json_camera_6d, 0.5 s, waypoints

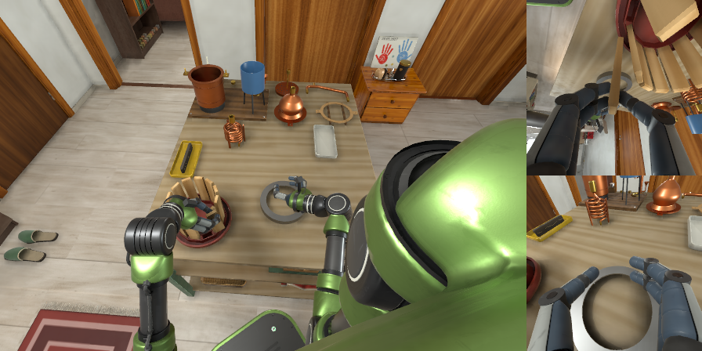R 79 32 878, -36 -40 85, 92 -32 23, 43, tips 0 -30 146, 12 29 147, -12 30 146. L -151 117 693, 46 22 86, -51 -73 46, 6, tips 0 11 144, 12 -11 146, -12 -12 146. Base. Head -32 53. Camera 1594, 0 -60 -80
{"right": {"position": [0.079, 0.032, 0.878], "rotation": [-0.180, -0.858, -0.481, 0.917, -0.324, 0.234], "gripper": 0.043, "thumb": [0.000, -0.030, 0.146], "index": [0.012, 0.029, 0.147], "middle": [-0.012, 0.030, 0.146]}, "left": {"position": [-0.151, 0.117, 0.693], "rotation": [-0.724, 0.651, 0.226, -0.509, -0.727, 0.461], "gripper": 0.006, "thumb": [0.000, 0.011, 0.144], "index": [0.012, -0.011, 0.146], "middle": [-0.012, -0.012, 0.146]}, "base": [0.000, 0.000, 0.000], "head": [-0.557, 0.924]}

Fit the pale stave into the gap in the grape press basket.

{"right": {"position": [0.148, 0.078, 0.895], "rotation": [0.097, -0.979, 0.179, 0.995, 0.092, -0.034], "gripper": 0.042, "thumb": [0.000, -0.030, 0.146], "index": [0.012, 0.029, 0.147], "middle": [-0.012, 0.030, 0.146]}, "left": {"position": [-0.187, 0.137, 0.693], "rotation": [-0.774, 0.611, 0.164, -0.455, -0.718, 0.526], "gripper": 0.000, "thumb": [0.000, -0.010, 0.132], "index": [0.012, 0.007, 0.138], "middle": [-0.012, 0.007, 0.137]}, "base": [0.000, 0.000, 0.000], "head": [-0.557, 0.924]}
